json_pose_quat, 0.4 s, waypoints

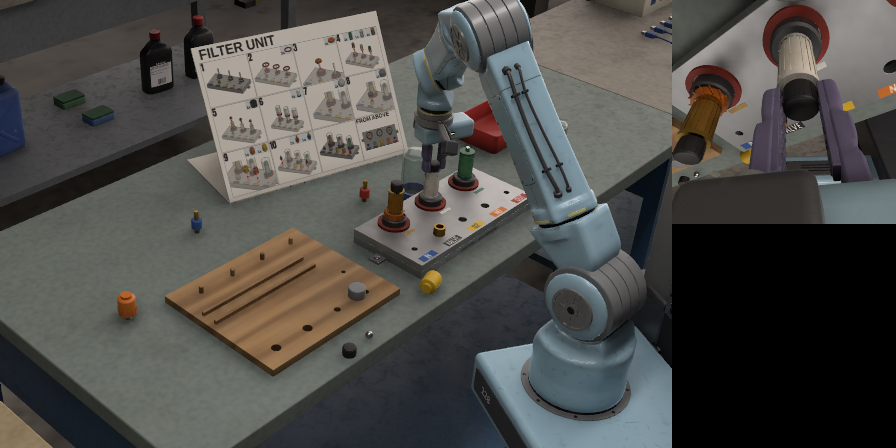R 120 -498 967, 0 -1 -100, -98 -17 0, 20. Base. Camera 802 1040 1918, -26 -80 -55, -96 29 4
{"arm": {"position": [0.120, -0.498, 0.967], "rotation": [0.002, 0.766, -0.643, 0.002], "gripper": 0.020}, "base": [0.000, 0.000, 0.000]}

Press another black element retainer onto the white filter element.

{"arm": {"position": [0.122, -0.499, 0.965], "rotation": [-0.001, 0.764, -0.645, 0.002], "gripper": 0.034}}
